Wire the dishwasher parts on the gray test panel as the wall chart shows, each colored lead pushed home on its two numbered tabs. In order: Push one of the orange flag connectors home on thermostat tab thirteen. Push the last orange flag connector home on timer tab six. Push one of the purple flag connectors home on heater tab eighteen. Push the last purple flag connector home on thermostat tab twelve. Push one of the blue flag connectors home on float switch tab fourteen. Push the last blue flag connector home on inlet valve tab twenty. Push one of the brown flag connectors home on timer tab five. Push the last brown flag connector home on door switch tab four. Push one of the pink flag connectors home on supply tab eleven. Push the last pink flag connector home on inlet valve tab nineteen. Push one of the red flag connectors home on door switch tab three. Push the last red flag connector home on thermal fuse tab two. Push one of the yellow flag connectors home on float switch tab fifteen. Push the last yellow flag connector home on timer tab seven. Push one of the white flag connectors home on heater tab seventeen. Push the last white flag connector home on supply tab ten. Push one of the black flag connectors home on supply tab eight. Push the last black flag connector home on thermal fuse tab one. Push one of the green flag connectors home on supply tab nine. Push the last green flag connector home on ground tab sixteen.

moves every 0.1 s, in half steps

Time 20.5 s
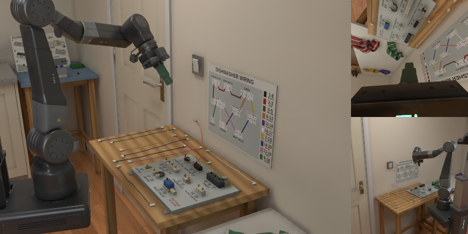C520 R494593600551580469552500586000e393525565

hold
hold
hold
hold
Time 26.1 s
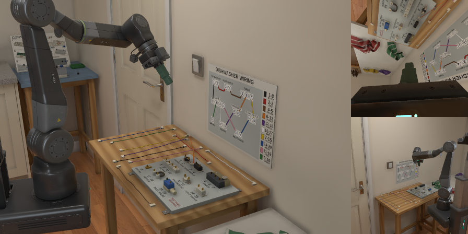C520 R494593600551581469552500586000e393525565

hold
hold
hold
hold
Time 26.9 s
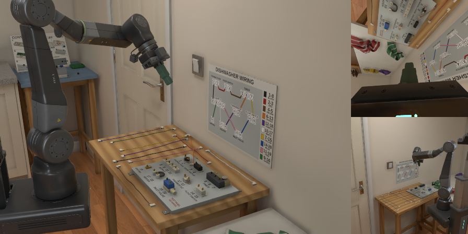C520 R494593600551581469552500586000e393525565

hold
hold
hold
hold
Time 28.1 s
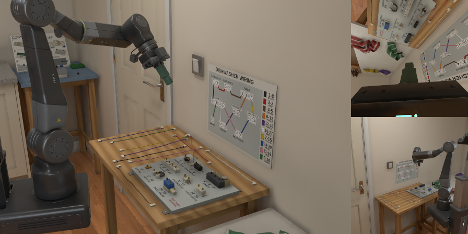C520 R494593600551581469552500586000e393525565

R500500500500500500526
hold
hold
R498498498
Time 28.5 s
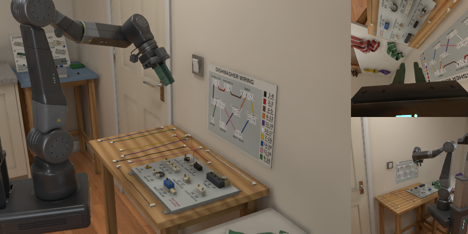C520 R494593601551581469552500586026e393525565

hold
hold
R500502502
R503514516502496500500
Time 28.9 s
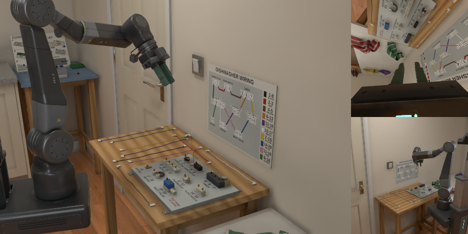C520 R494594601551581470551500586026e393525565

R507528532502490500500
R508542549502486502500
R512554563504482502500
R515568577506478501500
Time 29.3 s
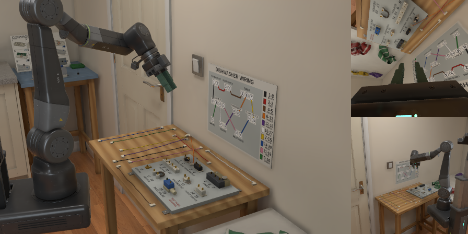C520 R495602611553581476543499590026e398525570

R516576587506476501500
R516578591506476501500
R516578591508474503500
R516580591508474503500
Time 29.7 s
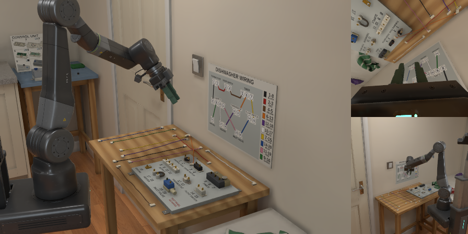C520 R499621633554583491524495597026e407527583

R518578591506474503500
R518578593506474503500
R516578593508474503500
R516578591508474503500
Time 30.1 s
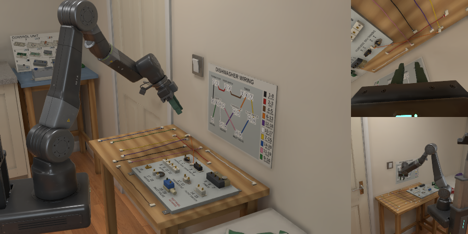C520 R503637651553585503508492599026e418533598

R516578591506474503500
R516578591506474503500
R516578591506474503500
R518576589506476503500
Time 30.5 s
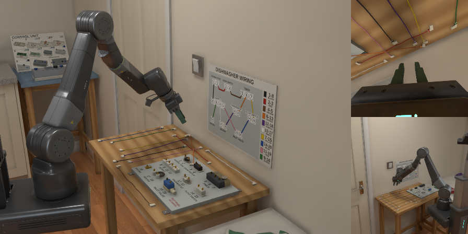C520 R506654671549586516489488599026e428543614

R518574585506478503500
R516568567504482504500
R514560547504486502500
R510548525
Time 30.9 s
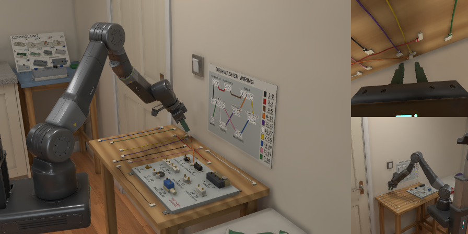C520 R510671686544586525476485596026e436555626

R507534511
R504516502
hold
hold
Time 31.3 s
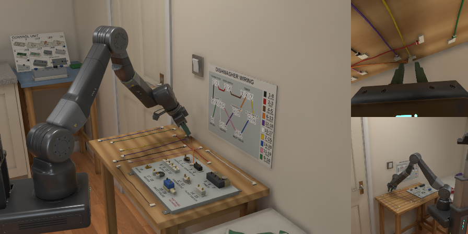C520 R511674687544586525476484596026e438558629

hold
R504504500503498494500
R510510499505498486500
R506514501505498488500
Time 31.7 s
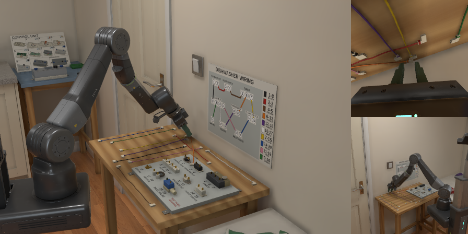C520 R513676687549583527474484595026e440559629

R502512504
R504508504
R504506502502498500500
R502504500
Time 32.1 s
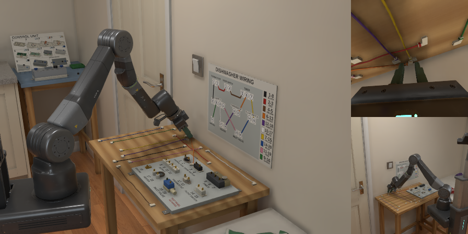C520 R513679689549582529473483595026e443561629

hold
hold
R500496498500500500474
hold
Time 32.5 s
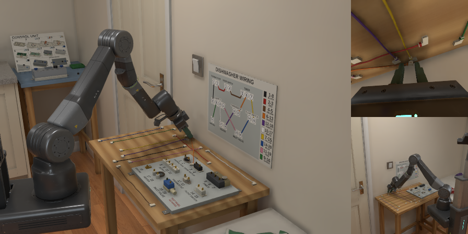C520 R514679689549582529473483595026e443562629

hold
hold
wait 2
R498484498
R493468495
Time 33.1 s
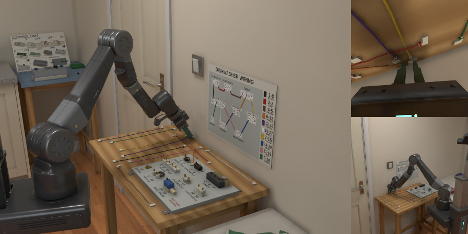C520 R514677689549582529473483595017e442561629

R480464480498496500500
R467470465498490502500
R460478457499486506500
R460488457501486510500
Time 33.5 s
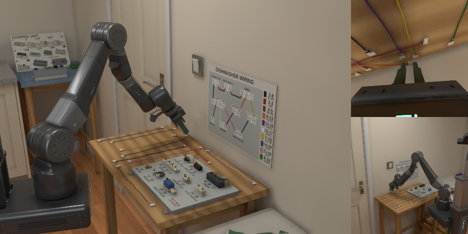C520 R509672684547583531468483593017e438553623

R458494460503484510500
R458494462505484506500
R461492463506486503500
R463494465506488503500
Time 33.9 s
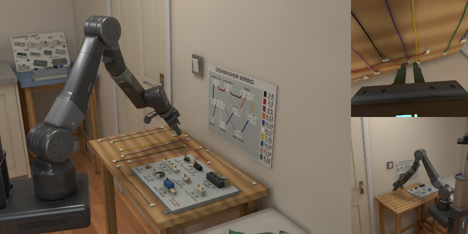C520 R500670675538584538458479588017e433547618

R463494467506488499500
R463494469508488497500
R465496473508488495500
R468496477508490495500e486482483
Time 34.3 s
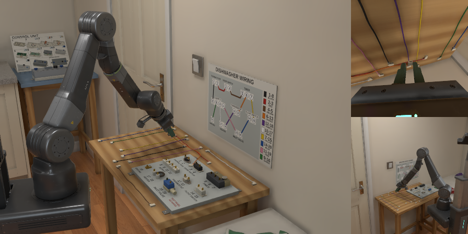C520 R492669668536581547450475583017e430544613

R470496481505492493500e484482483
R472498482505494492500e486482481
R473498488503496490500e488486481
R473500490501496488500e490486483
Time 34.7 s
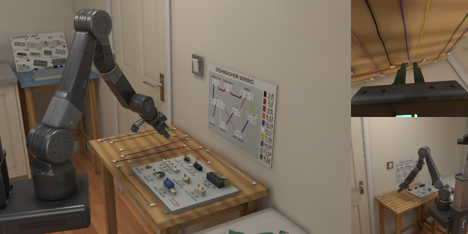C520 R487668664539577551445475580017e427541611

R464500497499496488500e485490489
R460500500499496486500e485490493
R468500497495498488500e493492489
R476502498493498491500e499494488
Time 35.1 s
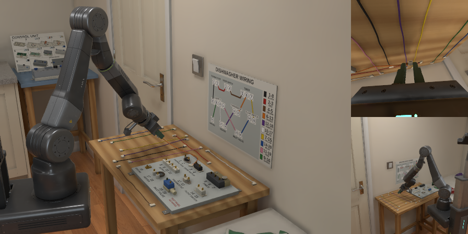C520 R481669664545574551442481579017e425539609

R476502502491498493500e497496492
R472502504489498493500e496498496
R470502507488498495500
R467504509486496497500
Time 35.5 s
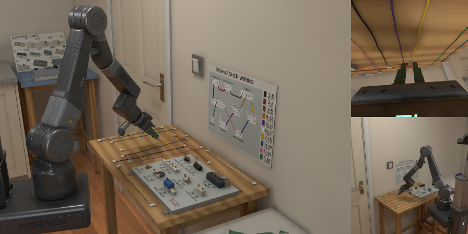C520 R475669665549575544440492580017e424539608

R459506518488494497500
R441512533492488495500
R429520542493486495500
R439528536497488494500
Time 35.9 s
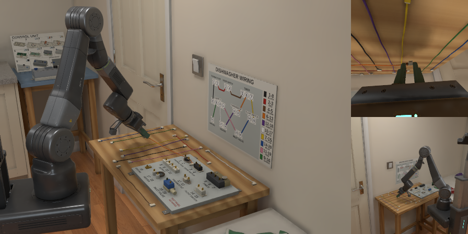C520 R463672672549576542434500575017e419540613

R460534524500492496500
R483530510
R496522500500498500510
R500512498500498500509
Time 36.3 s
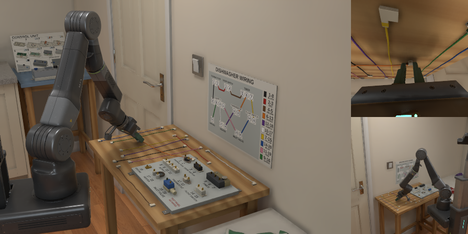C520 R458678675548576544432501573017e416544622

R500502498
hold
R498496496
R493490493
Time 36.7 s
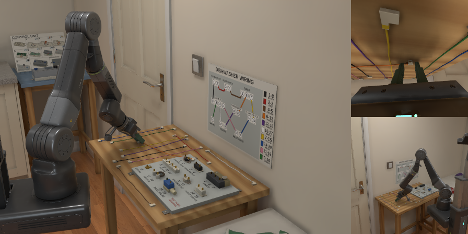C520 R458679675548576544431502572026e416544622

R489484489
R489480487
R491484491
R495492494
